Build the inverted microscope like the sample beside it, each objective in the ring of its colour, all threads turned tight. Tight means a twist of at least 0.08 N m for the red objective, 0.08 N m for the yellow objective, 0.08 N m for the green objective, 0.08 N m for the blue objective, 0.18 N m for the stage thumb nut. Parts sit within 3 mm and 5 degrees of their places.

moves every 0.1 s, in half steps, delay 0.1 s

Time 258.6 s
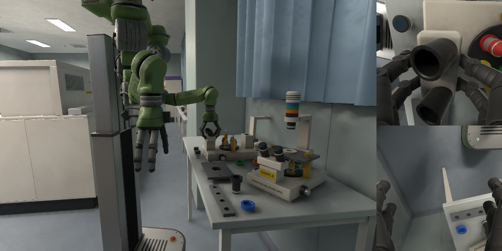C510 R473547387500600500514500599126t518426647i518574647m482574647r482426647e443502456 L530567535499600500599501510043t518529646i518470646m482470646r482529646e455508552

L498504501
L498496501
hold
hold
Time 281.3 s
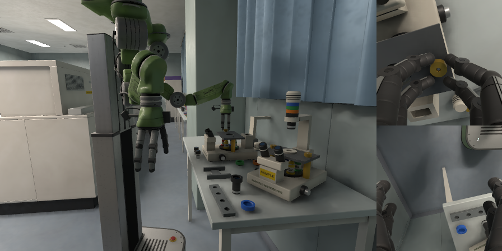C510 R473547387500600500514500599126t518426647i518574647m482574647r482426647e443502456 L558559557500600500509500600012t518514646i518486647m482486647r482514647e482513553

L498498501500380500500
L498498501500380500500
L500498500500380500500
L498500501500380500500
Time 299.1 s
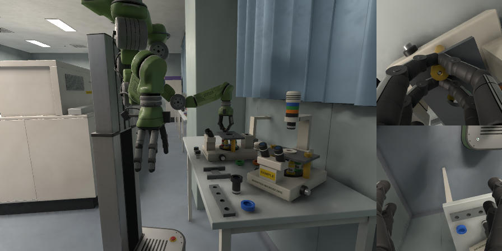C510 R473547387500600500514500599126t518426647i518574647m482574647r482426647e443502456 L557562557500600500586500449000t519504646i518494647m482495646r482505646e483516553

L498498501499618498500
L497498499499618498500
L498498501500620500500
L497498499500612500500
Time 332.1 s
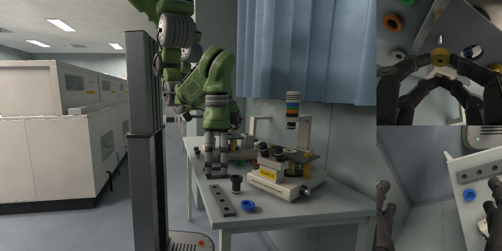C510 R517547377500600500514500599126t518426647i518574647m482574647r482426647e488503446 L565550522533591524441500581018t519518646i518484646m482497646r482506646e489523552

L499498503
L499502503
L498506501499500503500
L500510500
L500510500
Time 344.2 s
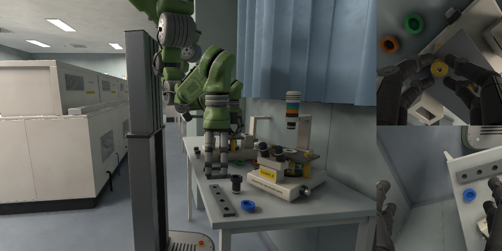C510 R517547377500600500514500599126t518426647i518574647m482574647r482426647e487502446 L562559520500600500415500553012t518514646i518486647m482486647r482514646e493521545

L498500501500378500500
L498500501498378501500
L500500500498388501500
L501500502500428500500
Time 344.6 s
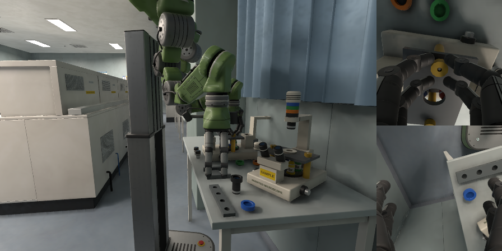C510 R517547377500600500514500599126t518426647i518574647m482574647r482426647e487502446 L562559520500600499405500468012t518514646i518486647m482486647r482514646e494524545

hold
L496500501500496500500
Le492474503
L498498501
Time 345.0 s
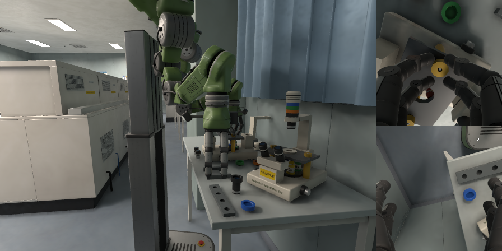C510 R517547377500600500514500599126t518426647i518574647m482574647r482426647e487502446 L562559520500600500414500448012t518514646i518486647m482486647r482514646e494524545

hold
hold
L500504500t500498501i500504500m500503500r500498500
L500510500t500496501i500506500m500505500r500495500
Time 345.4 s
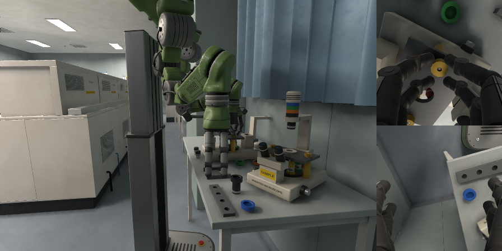C510 R517547377500600500514500599126t518426647i518574647m482574647r482426647e487502446 L562559520500600500414500449012t518514646i518486647m482486647r482514646e494524545

L499512503t500496500
L498510501500502500500t500494500i500506500m500505500r500495500
L499506503500512500500t500494500i500506500m500505500r500495500
L499504503500526500500m500505500r500495500
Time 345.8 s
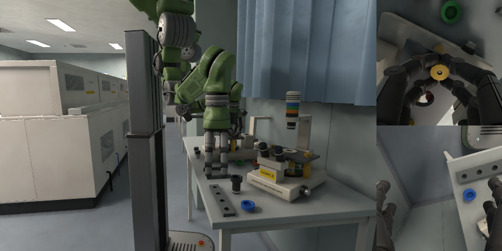C510 R517547377500600500514500599126t518426647i518574647m482574647r482426647e487502446 L562561520500600500413500450000t518508647i518492647m482491647r482509647e494526545

L499502503500564500500t500496498i500506497m500505498r500495498
L499500503500598500500t500492495i500513493m500511494r500489494
L499500503500616500500t500488493i500519489m500517490r500483490
L501500502500618500500t500486493i500522488m500519489r500480489
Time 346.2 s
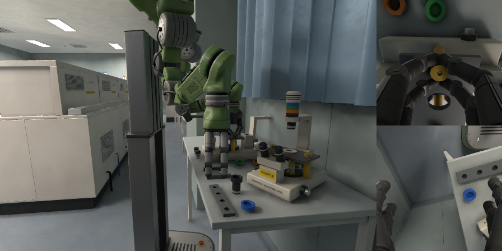C510 R517548377500600500514500599126t518426647i518574647m482574647r482426647e487502446 L562561520500600500400500501000t518505646i518494647m482495646r482506646e493525545

L501498502499620498500t500485492i500524486m500521488r500478488
L499498503499620498500t500485492i500525486m500521488r500477488
L499498503500620500500
L501498502500620500500
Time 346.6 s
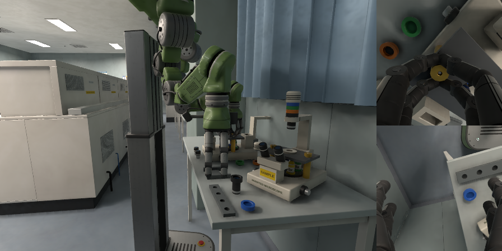C510 R517548377500600500514500599126t518426647i518574647m482574647r482426647e487502446 L562562520500600500436500577000t519504646i518494647m482495645r482506646e492522545

L501498502500618500500t500485492m500522488r500477487
L501498502499618498500
L501498502499620498500
L501498502500620500500
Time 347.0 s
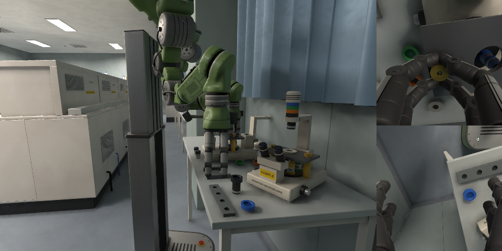C510 R517547377500600500514500599126t518426647i518574647m482574647r482426647e487502446 L562562520500600499517501599000t519504646i518494647m482495645r482506646e492519545

L500498500500620500500
L500498500499620498500
L500498500499620498500
L500498500499620498500
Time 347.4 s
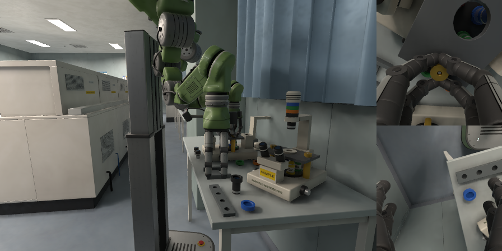C510 R517547377500600500514500599126t518426647i518574647m482574647r482426647e487502446 L562562520500600500580501559000t519504646i518494647m482495645r482506646e491515546

L500500500500620500500
L500498500500620500500
L500498500499620498500
L500498500499620498500
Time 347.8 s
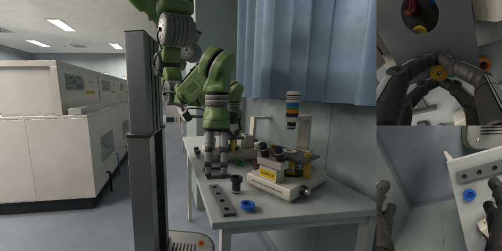C510 R517547377500600500514500599126t518426647i518574647m482574647r482426647e487502446 L561561520499600500594500466000t519504646i518494647m482495645r482506646e491512546

L498498501499620498500
L498500501500620500500
L499500503500620500500e498492501
L499500503500620500500
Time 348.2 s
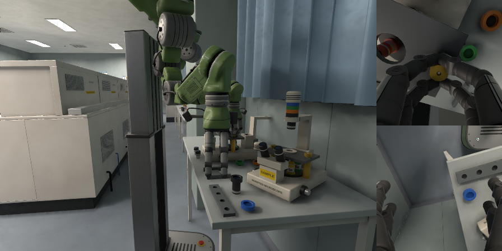C510 R517547377500600500514500599126t518426647i518574647m482574647r482426647e487502446 L562562520500600500535500406000t519504646i518494647m482495645r482506646e490508546

Re500498500 L499498503499620498500e498502501
L499498503499612498500
L499500503500570500500
L499500503500528500500
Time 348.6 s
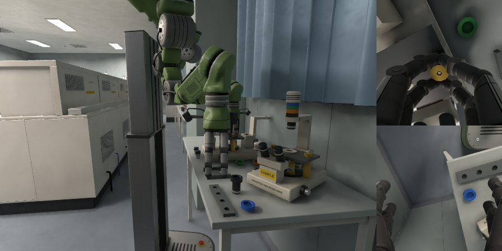C510 R517548377500600500514500599126t518426647i518574647m482574647r482426647e487502446 L562561520500600500456500410000t519504646i518494647m482496645r482506646e489508546

Lt499487493i500522488m500518490r500481489
Lt499490495i500518491m500515492r500484492
hold
hold
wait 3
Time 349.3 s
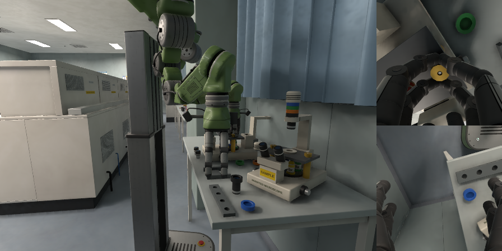C510 R517547377500600500514500599126t518426647i518574647m482574647r482426647e487502446 L562561520500600500451500413000t519505646i518494647m482495646r482506646e489507546

L498490501t500491495i500516492m500513493r500486493
L498480501500492500500t500498498i500507496m500504497r500495497
L498482501500450500500t500506500i500496499m500495500r500505500
L498492501500406500500t499509501i500491500m500491501r500508501
L500498500500384500500
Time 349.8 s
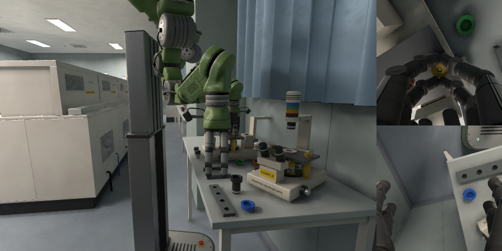C510 R517547377500600500514500599126t518426647i518574647m482574647r482426647e487502446 L562559521500600500464500407000t519507646i518494646m482493645r482507646e489507546

L500500500498380501500m500495501r500505501
L500500500498378501500t500501500
L501500502501378502500
L501500502501378502500
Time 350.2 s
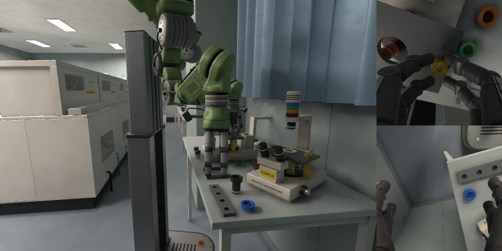C510 R517547377500600500514500599126t518426647i518574647m482574647r482426647e487502446 L562559520500600499547499412013t518514647i518486647m482486647r482514647e490511546

L498500501500378500500
L498500501500378500500
L498500501501378502500
L500500500501378502500
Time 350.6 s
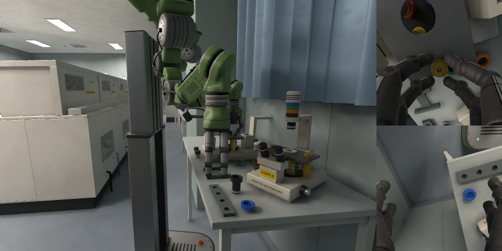C510 R517547377500600500514500599126t518426647i518574647m482574647r482426647e487502446 L561559520500600499596500471013t518514647i518485647m482486647r482514647e491515546

L500500500500378500500
L498498501500378500500
L498498501500378500500e502504499
L500500500500378500500
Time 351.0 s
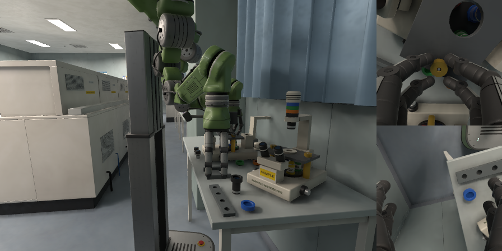C510 R517547377500600500514500599126t518426647i518574647m482574647r482426647e487502446 L562559520500600500576500564013t518514647i518485647m482486647r482514647e492519545

L499500503500378500500e500500500
L499500503498378501500e500498500
L498500501498378501500
L498500501500380500500
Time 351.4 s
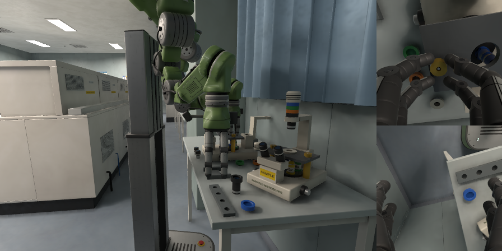C510 R517547377500600500514500599126t518426647i518574647m482574647r482426647e487501446 L562559520500600500498500600013t518514647i518485647m482486647r482514647e492519545

L500500500500380500500
L500500500499378503500
L500500500499378503500
L499500503500378500500
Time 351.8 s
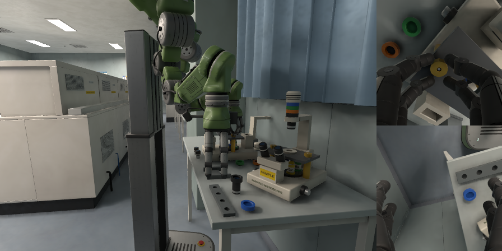C510 R517547377500600500514500599126t518426647i518574647m482574647r482426647e487501446 L562559520500600500422500562013t518514647i518485647m482486647r482514647e494523545

L499500503500378500500
L498498501500380500500
L498498501500388500500
L498500501500428500500
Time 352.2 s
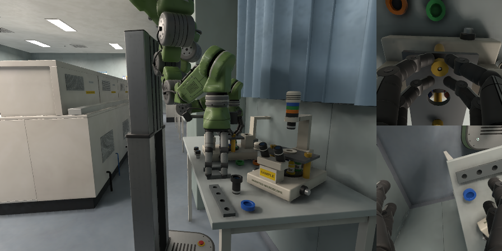C510 R517547377500600500514500599126t518426647i518574647m482574647r482426647e487501446 L562559520500600500402500479013t518514647i518485647m482486647r482514647e494524545

L498500501500472500500
hold
hold
L500504500t500497500i500503500m500503500r500497500
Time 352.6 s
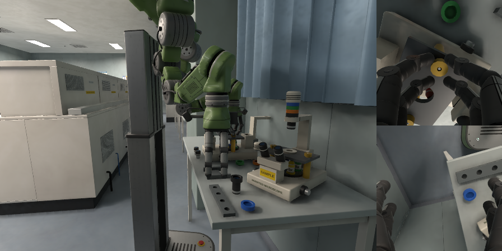C510 R517547377500600500514500599126t518426647i518574647m482574647r482426647e487501446 L561559520500600500414500448013t518514647i518485647m482486647r482514647e494524545

L500508500t500495500i500505500m500505500r500494500
L501512502t500495500i500505500m500505500
L499510503t500495500i500505500m500505500r500494500
L499508503500510500500t500495500i500505500m500505500r500494500
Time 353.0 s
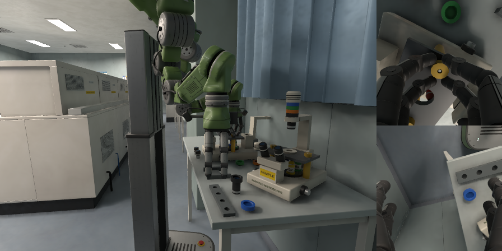C510 R517547377500600500514500599126t518426647i518574647m482574647r482426647e487501446 L562560520500600500414500449006t518511647i518488647m482489647r482511647e494525545

L499504503500528500500t500495500i500505500m500505500
L499502503500564500500t500496498i500505498m500505498r500494497
L499500503500598500500t500491495i500514493m500513493r500485492
L499500503500616500500t500486492i500522488m500521488r500478487
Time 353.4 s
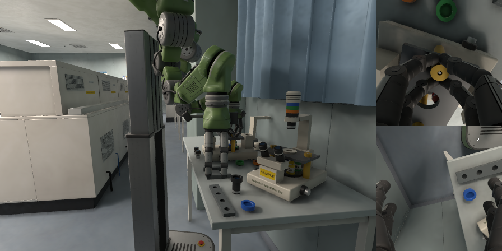C510 R517548377500600500514500599126t518426647i518574647m482574647r482426647e487501446 L562561520500600500407500462000t519506647i518492647m482493647r482507648e494525545

L499500503500620500500t500483491i500526486m500525486r500474485
L499500503499620498500
L499500503499620498500i500525486
L499498503500620500500r500477487
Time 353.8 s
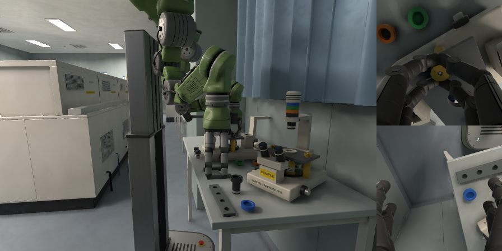C510 R517548377500600500514500599126t518426647i518574647m482574647r482426647e487501446 L562562520500600500415500552000t519504646i518494646m482497645r482503646e493523545

L501498502500620500500i500523487
L501500502500620500500
L500500500500620500500t499487493
L498500501500620500500
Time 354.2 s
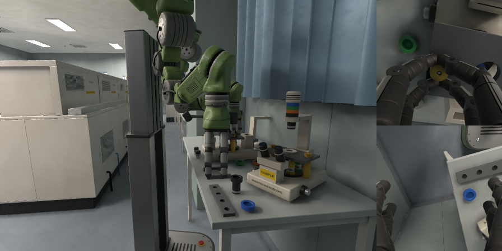C510 R517547377500600500514500599126t518426647i518574647m482574647r482426647e487501446 L562562520500600500485500599000t519502645i518494647m482496646r482505646e492520545

L499500503499620498500i500524486
L501500502499620498500
L498500501500620500500
L498500501500620500500
